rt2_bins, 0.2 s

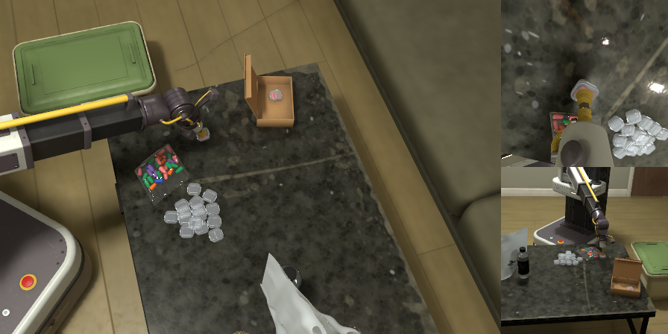R 474 607 75, 18 25 -95, 98 -9 16, 0. Camera 917 -32 1359, -19 42 -89, 88 47 4

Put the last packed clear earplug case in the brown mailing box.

0 158 147 134 141 119 124 255
